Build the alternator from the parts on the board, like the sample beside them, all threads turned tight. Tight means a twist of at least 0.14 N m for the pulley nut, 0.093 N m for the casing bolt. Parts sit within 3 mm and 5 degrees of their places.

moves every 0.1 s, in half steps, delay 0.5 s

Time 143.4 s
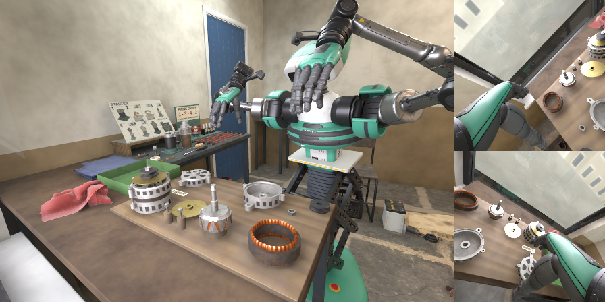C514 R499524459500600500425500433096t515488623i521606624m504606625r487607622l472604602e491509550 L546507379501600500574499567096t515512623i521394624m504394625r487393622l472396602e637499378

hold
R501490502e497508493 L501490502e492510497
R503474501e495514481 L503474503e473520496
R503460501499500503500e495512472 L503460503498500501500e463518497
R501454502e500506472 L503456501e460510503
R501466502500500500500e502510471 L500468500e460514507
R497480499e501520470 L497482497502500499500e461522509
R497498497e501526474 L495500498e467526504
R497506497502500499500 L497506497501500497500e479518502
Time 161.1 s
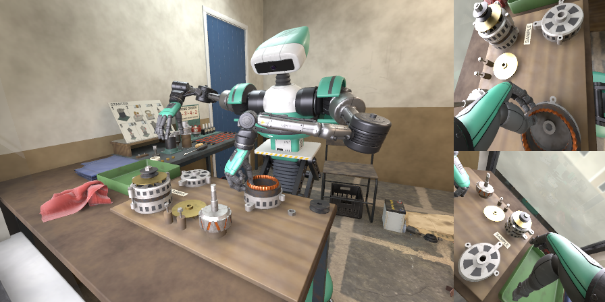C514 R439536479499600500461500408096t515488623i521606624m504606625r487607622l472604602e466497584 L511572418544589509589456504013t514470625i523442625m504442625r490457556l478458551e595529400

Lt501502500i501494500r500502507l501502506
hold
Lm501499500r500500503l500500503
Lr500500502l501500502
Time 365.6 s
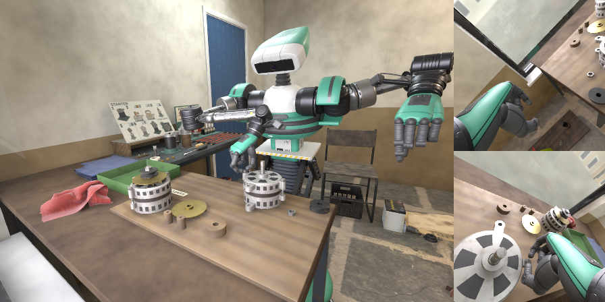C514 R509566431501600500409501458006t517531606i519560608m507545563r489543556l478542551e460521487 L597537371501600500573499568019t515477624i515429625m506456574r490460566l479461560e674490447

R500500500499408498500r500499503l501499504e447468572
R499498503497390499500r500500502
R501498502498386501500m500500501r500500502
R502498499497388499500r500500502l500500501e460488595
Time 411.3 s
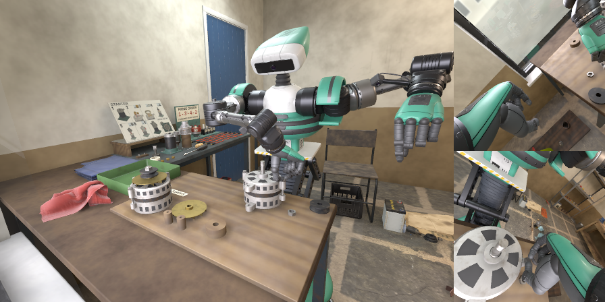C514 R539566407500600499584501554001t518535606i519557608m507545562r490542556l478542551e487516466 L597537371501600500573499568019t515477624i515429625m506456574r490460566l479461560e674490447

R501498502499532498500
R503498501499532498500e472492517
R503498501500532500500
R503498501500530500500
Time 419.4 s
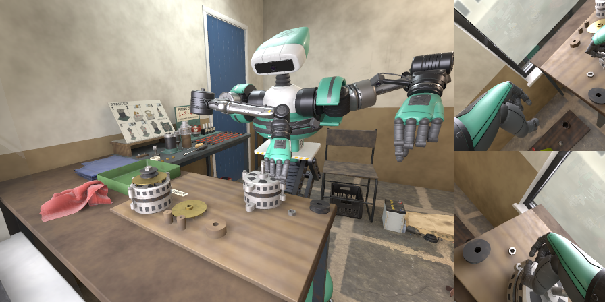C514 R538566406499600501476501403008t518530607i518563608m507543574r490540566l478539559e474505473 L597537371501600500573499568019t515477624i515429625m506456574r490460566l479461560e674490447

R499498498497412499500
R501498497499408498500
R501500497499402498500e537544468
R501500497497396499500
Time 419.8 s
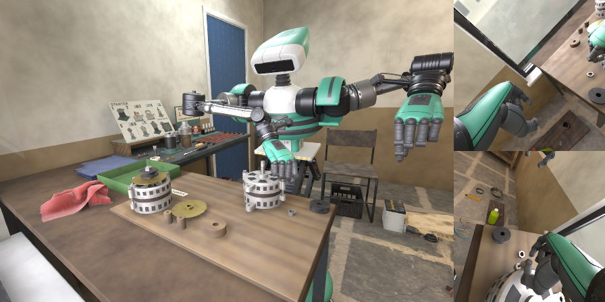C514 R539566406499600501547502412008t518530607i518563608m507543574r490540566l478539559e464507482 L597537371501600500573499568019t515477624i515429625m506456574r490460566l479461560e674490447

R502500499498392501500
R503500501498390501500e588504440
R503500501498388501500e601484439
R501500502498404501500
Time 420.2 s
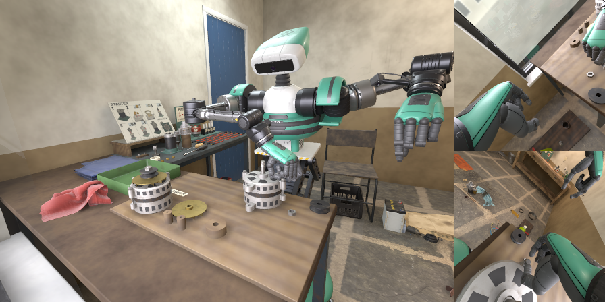C514 R539566406499600500591501458008t518530607i518563608m507543574r490540566l478539559e465514481 L597536371501600500573499568019t515477624i515429625m506456574r490460566l479461560e674490447

R501500502501446502500
R500498500501482502500
hold
hold
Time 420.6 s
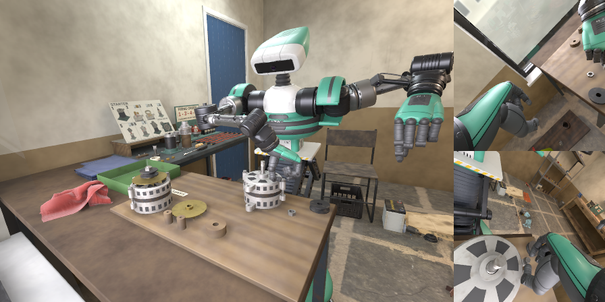C514 R539566406500600499595500532008t518530607i518563608m507543574r490540566l478539559e478519471 L597537371501600500573499568019t515477624i515429625m506456574r490460566l479461560e674490447

hold
hold
R499502498
hold
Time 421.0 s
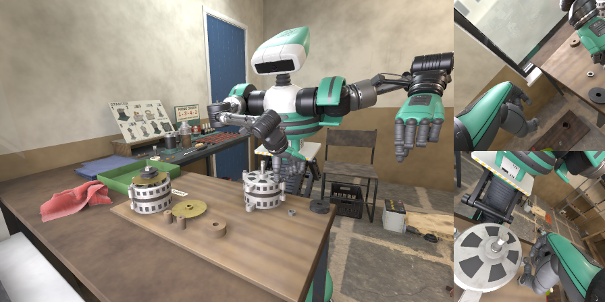C514 R540566407501600500578500562008t518530607i518563608m507543574r490540566l478539559e491517464 L598537371501600500573499568019t515477624i515429625m506456574r490460566l479461560e674490447

hold
hold
R500498504t500505499i501496500
R498498507
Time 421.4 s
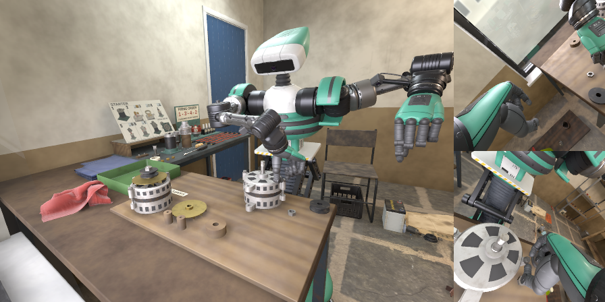C514 R540566406500600500578500562008t518530607i518563608m507543574r490540566l478539559e491517464 L598537371501600500573499568019t515477624i515429625m506456574r490460566l479461560e674490447

Rt500504500i500495501
R499500503t500502500i500495500
R501500502t500499500i500499500
Rt501501498i501497497r500500499
Rm500500499r500501498l501500499
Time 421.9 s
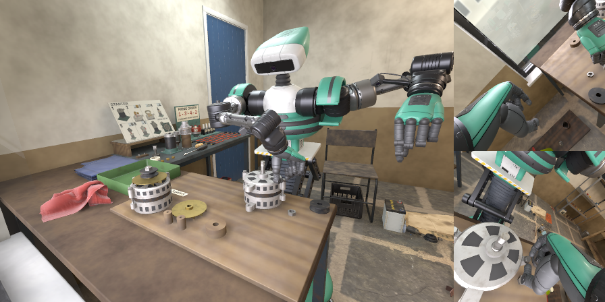C514 R540566406500600500578500562006t518531607i518562608m507543574r490540566l478539559e491517464 L597537371501600500573499568019t515477624i515429625m506456574r490460566l479461560e674490447

Rt500503498i500496498m500500498
Rt500504499i501495499r500500498l500500498
R500498500498500501500i501495498m500500498r500500498
Rt500505498i501494497m500500498l500500498
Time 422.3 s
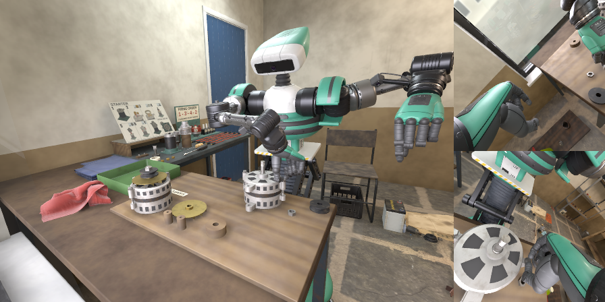C514 R540566407500600500578500562001t517534606i518558608m507543574r490540566l478539559e490517465 L598537371501600500573499568019t515477624i515429625m506456574r490460566l479461560e674490447

Rt500506498i501493497
Rt500507497m500500498r500501499
Ri502492496
Rt501508496i502491495r500500499l500501499
hold
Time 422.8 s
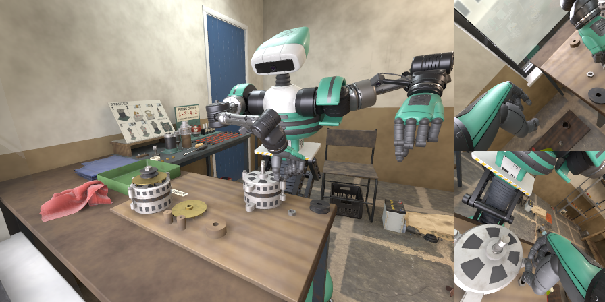C514 R540566407500600499578501562001t518535606i519557608m507543571r490540563l478539557e490517465 L598537371501600500573499568019t515477624i515429625m506456574r490460566l479461560e674490447

R498502501t501509495i501490494m500500499r499500499
hold
Rt501510495i502489494r500501499l500500499
hold
Rt501512494i501488493m500501499r500500499
hold
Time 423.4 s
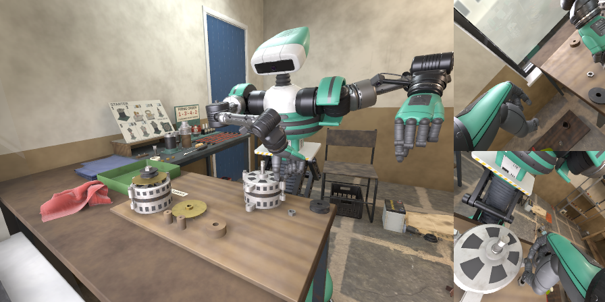C514 R540566407500600499578501562000t518535606i519557608m507543569r490541561l478540555e490517465 L598537371501600500573499568019t515477624i515429625m506456574r490460566l479461560e674490447

Rt502513493i500487491m500500499r500500499l501500499
hold
hold
Rt502515492i501485490m500500499r500501499
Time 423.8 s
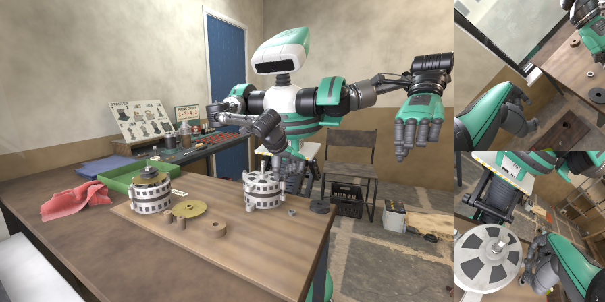C514 R540566407500600499578501562000t518535606i522557608m507543568r490542560l478540554e490517465 L598537371501600500573499568019t515477624i515429625m506456574r490460566l479461560e674490447

hold
hold
Rt503516491i503484489m500501499r500500499l500501499
Rt503517490i504483488
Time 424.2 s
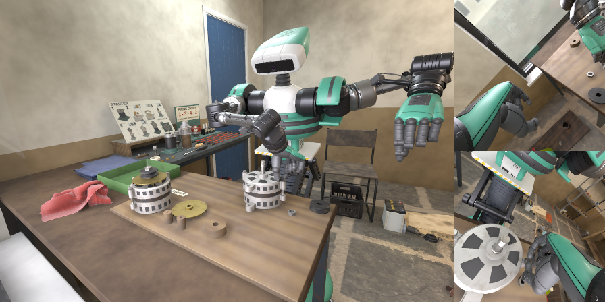C514 R540566407500600499578501562000t518535606i521557608m507544567r490542559l479540553e490517465 L598537371501600500573499568019t515477624i515429625m506456574r490460566l479461560e674490447

hold
Rt503518489i504482487m500500499r499500499l500500499
hold
R499502498500502500500
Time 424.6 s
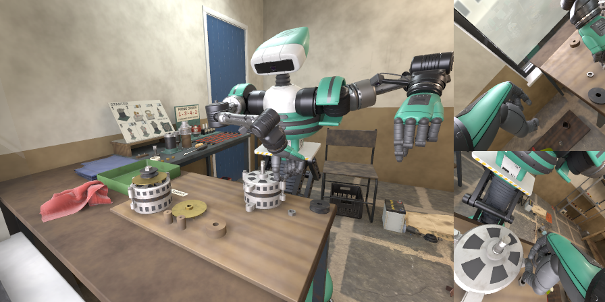C514 R539566407500600499578501562001t517535606i518557609m507544566r490542559l479540553e490517465 L597536371501600500573499568019t515477624i515429625m506456574r490460566l479461560e674490447

R499500498502512499500t503520488i504481486m500500499r500501499
R500500500502522499500
R500500500500528500500e470498512
R500500500500528500500
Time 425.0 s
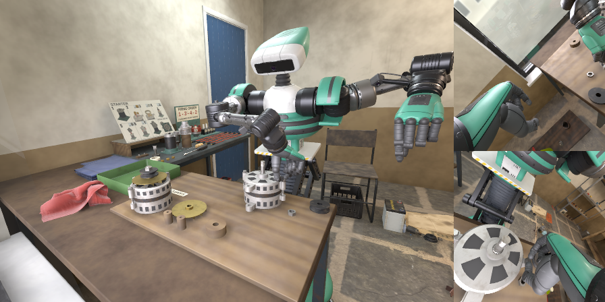C514 R539566407500600499578501562001t517535606i518557609m507545565r490542557l478541552e490517465 L597536371501600500573499568019t515477624i515429625m506456574r490460566l479461560e674490447

R500500500500528500500i504480485m500500499r500500499l500501499
R500500500500528500500
R499500498500528500500
R501500497499530498500
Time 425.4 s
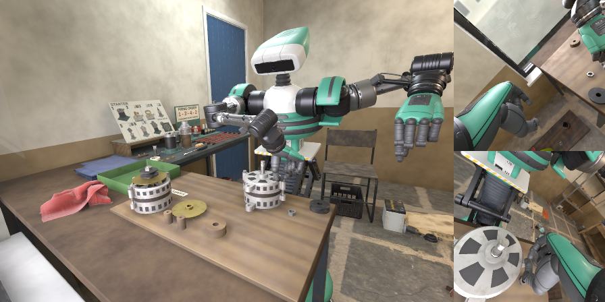C514 R539566407499600499584501554001t517535606i519557609m507545564r490543557l478541552e488518466 L598537371501600500573499568019t515477624i515429625m506456574r490460566l479461560e674490447

R501500497499530498500
R502500499500528500500
R502500499500528500500e477492513
R502500499500528500500
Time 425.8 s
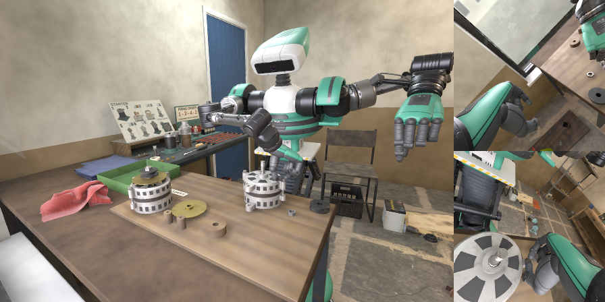C514 R539566407499600499593501536001t517535606i519557609m507545563r490543556l478542551e482518469 L597537371501600500573499568019t515477624i515429625m506456574r490460566l479461560e674490447

R500500500502528499500
R500500500502528499500
R502500499500528500500
R502500499500528500500
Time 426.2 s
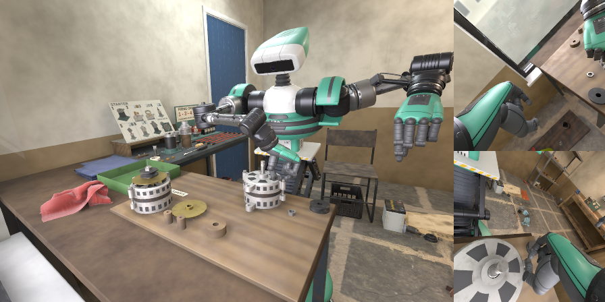C514 R539566407499600499599501516001t517535606i519557609m507545563r490543556l478542551e477518472 L597536371501600500573499568019t515477624i515429625m506456574r490460566l479461560e674490447

R502500499500528500500
R502500499500528500500
R503500501500528500500e484484513
R503500501500528500500
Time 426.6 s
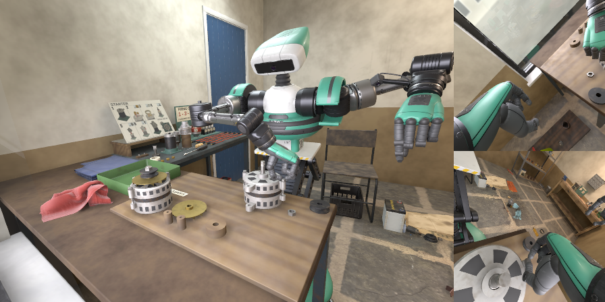C514 R539566407499600500600501496001t517535606i519557609m507545563r490543556l478542551e472517475 L597537371501600500573499568019t515477624i515429625m506456574r490460566l479461560e674490447

R503500501500520500500
R503500501500514500500
R503500501500510500500
R503500501500508500500
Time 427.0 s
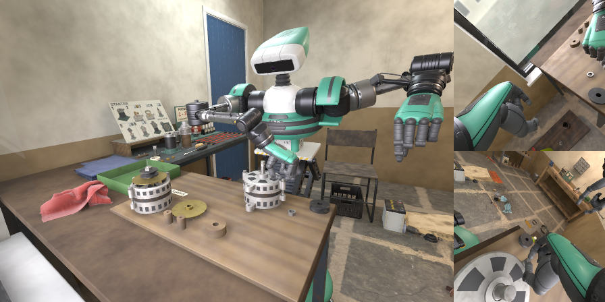C514 R539566407499600500597501476001t517535607i519557609m507545563r490543556l478542551e468516478 L597537371501600500573499568019t515477624i515429625m506456574r490460566l479461560e674490447

R503500501500508500500
R503500501500510500500t505521487
R503500501500518500500
R503500501500524500500
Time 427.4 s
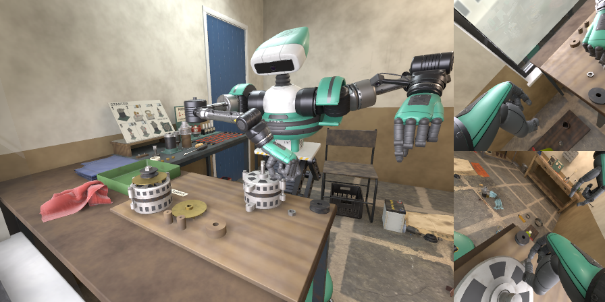C514 R539566407499600500593501463001t517535607i518557609m507545563r490543556l478542551e466513480 L597537371501600500573499568019t515477624i515429625m506456574r490460566l479461560e674490447

R503500501500526500500
R503500501500528500500e494474507
R503500503500528500500
R503500503501528502500
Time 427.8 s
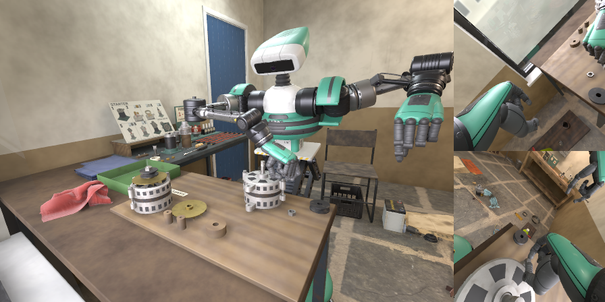C514 R539566407499600500590501456001t517535607i518557609m507545563r490543556l478542551e465512481 L597537371501600500573499568019t515477624i515429625m506456574r490460566l479461560e674490447

R502500499500494500500
hold
hold
hold
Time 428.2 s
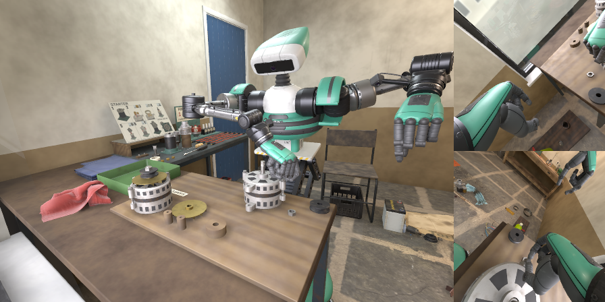C514 R539566407499600500580500440001t516535607i518557609m507545563r490543556l478542551e464509482 L597537371501600500573499568019t515477624i515429625m506456574r490460566l479461560e674490447

hold
R503500501500512500500
R501500502500526500500
R501500502500532500500
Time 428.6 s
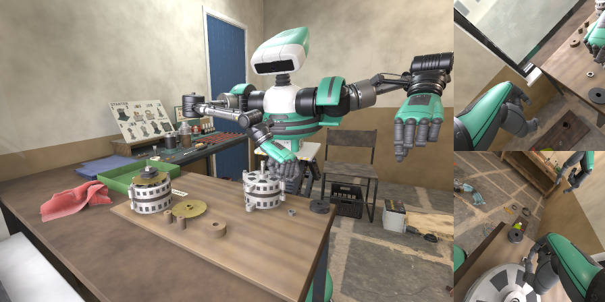C514 R539566406500600500580500440001t516535607i518557609m507545563r490543556l478542551e463508482 L597537371501600500573499568019t515477624i515429625m506456574r490460566l479461560e674490447

R501500502501532502500
R503500501501532502500
R503500501501534502500e506474498
R503502501500534500500
R503502501500534500500t509522486i505481485
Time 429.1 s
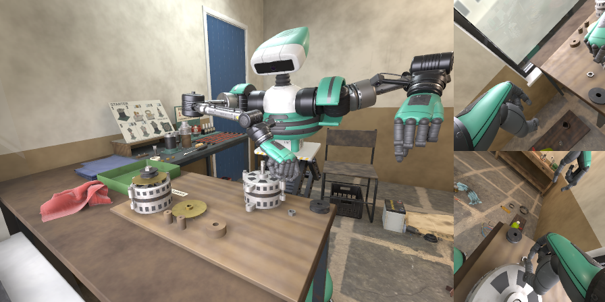C514 R539566406500600500575500434001t516534607i518557609m507545563r490543556l478542551e463507483 L597537371501600500573499568019t515477624i515429625m506456574r490460566l479461560e674490447

R503502501501532502500e507486495
R503502503503530501500
R505502502501520502500
hold
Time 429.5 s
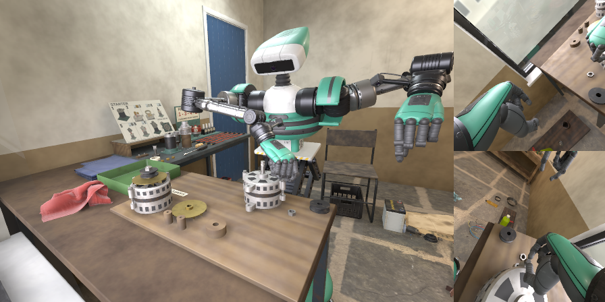C514 R538566406499600500558500419002t514534607i518557609m507545563r490543556l478542551e463502483 L597537371501600500573499568019t515477624i515429625m506456574r490460566l479461560e674490447

R506502504500502500500i504482487
hold
hold
R506502504501516502500
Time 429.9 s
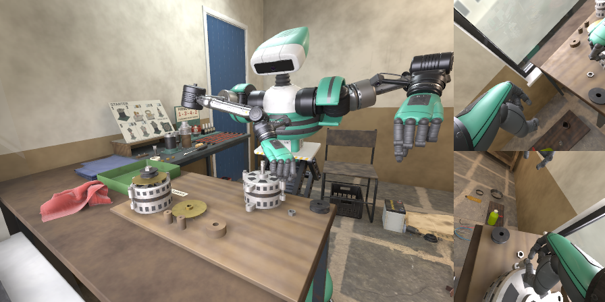C514 R538565406500600500538500408001t514534607i518556608m507545563r490543556l478542551e464499482 L597537371501600500573499568019t515477624i515429625m506456574r490460566l479461560e674490447

R506502504501534502500e515488488
R506502504501544502500
R505502502501544502500
R507502502503544501500
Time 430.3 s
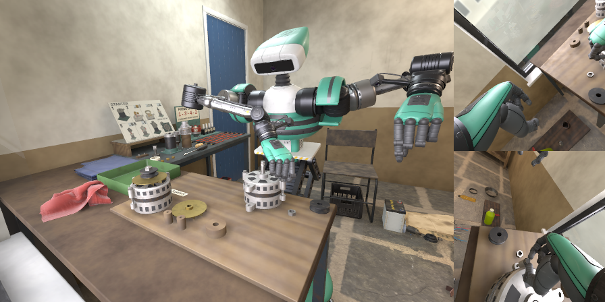C514 R538565406500600500534500406001t515534607i519556608m507545563r490543556l478542551e465499482 L597537371501600500573499568019t515477624i515429625m506456574r490460566l479461560e674490447

R507504502503544501500
R507504502501544502500
R505504502501544502500e532492477
R505504502501544502500
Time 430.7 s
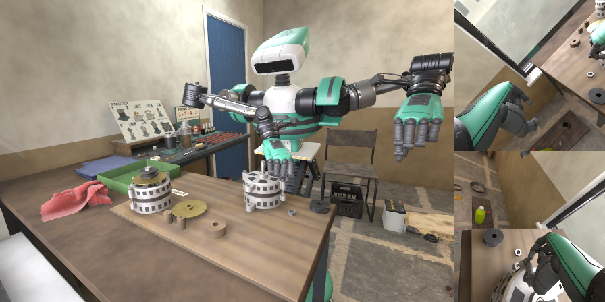C514 R537565406500600500516500401001t515534607i519556608m507545563r490543556l478542551e467498481 L597537371501600500573499568019t515477624i515429625m506456574r490460566l479461560e674490447

R502500499500486500500
Rt510522485i504482487
hold
hold
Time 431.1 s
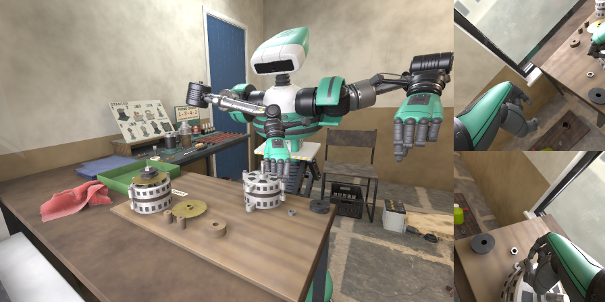C514 R538565407500600500485500401001t515534607i519556608m507545563r490543556l478542551e471498477 L597536371501600500573499568019t515477624i515429625m506456574r490460566l479461560e674490447

hold
R506500498501514502500
R504500499501526502500
R506500498501532502500
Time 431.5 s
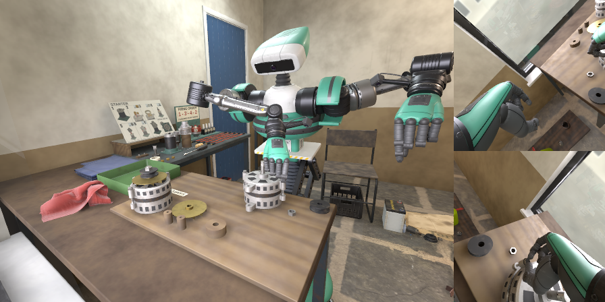C514 R537565407501600500483500401001t516534607i519556608m507545563r490543556l478542551e471497477 L597537371501600500573499568019t515477624i515429625m506456574r490460566l479461560e674490447

R506500498501534502500
R506500498500534500500
R506500498500534500500
R507500495501534502500i504483488
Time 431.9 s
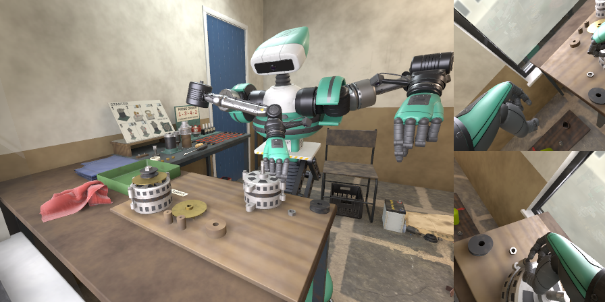C514 R537565407500600500481500402001t516534607i519556608m507545563r490543556l478542551e471497477 L597536371501600500573499568019t515477624i515429625m506456574r490460566l479461560e674490447

R507500495501534502500
R506500493501534502500e531498481
R506500493501532502500
R507500491501520502500
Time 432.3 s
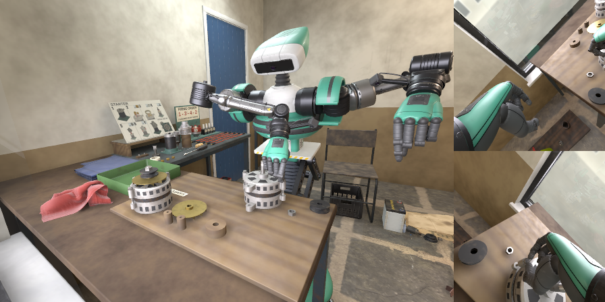C514 R537565407500600500460500409001t516534607i519556608m507545563r490543556l478542551e475498474 L597536371501600500573499568019t515477624i515429625m506456574r490460566l479461560e674490447

R507500491
R507500491500502500500
Rt505521486i504482487
hold
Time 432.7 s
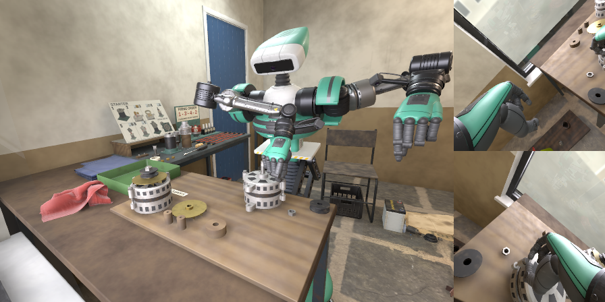C514 R537565408500600500439500420001t515535607i519556608m507545563r490543556l478542551e480498470 L597536371501600500573499568019t515477624i515429625m506456574r490460566l479461560e674490447

hold
hold
hold
R502500499
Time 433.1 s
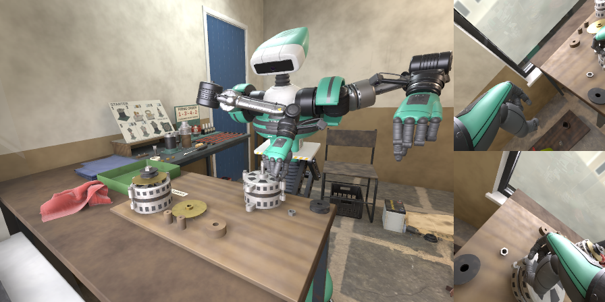C514 R537565408500600500433500426000t515535607i519556608m507545563r490543556l478542551e482498469 L597536371501600500573499568019t515477624i515429625m506456574r490460566l479461560e674490447

hold
hold
Rt507516490i504483489
R503498501500500500500
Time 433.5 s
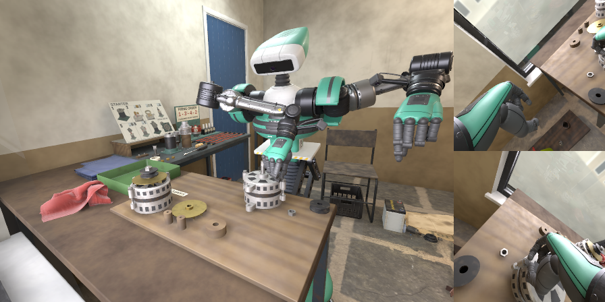C514 R537565407500600500432500426000t511537606i519553607m507545563r490543556l478542551e482498469 L597536371501600500573499568019t515477624i515429625m506456574r490460566l479461560e674490447

Rt507516490
R503500501t507517489i504482488
Ri504483487
R500500500500500500500
